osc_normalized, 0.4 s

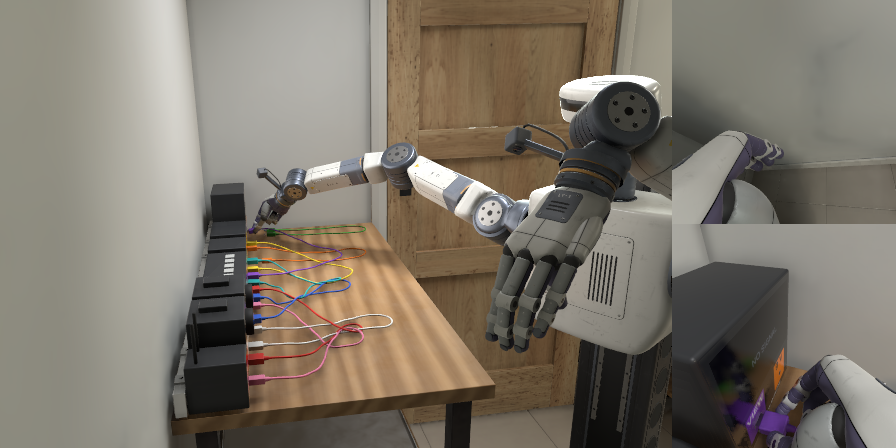R 243 -981 43, 51 -28 -82, -50 -87 -1, 6, tips 14 31 123, 16 61 125, 7 45 63, -10 43 56, -22 41 51. L 599 171 279, 0 0 -100, -100 0 0, 96, tips 15 12 123, 21 -106 124, 4 -106 125, -13 -107 122, -28 -104 102. Base. Camera 1104 463 551, -61 -74 -29, -77 64 -2

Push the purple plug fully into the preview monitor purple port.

[0.002, -0.009, 0.004, 0.000, 0.000, 0.000, 1.00, -0.019, 0.001, 0.000, 0.000, 0.000, 0.000, 0.000, 0.000, 0.000, 0.000, 0.000, 0.000, 0.000, 0.000, 0.000, 0.000, 0.000, 0.000, 0.000, 0.000, 0.000, -1.00, 0.000, 0.000, 0.000, 0.000, 0.000, 0.000, 0.000, 0.000, 0.000, 0.000, 0.000, 0.000, 0.000, 0.000, 0.000, 0.000, 0.000, 0.000]
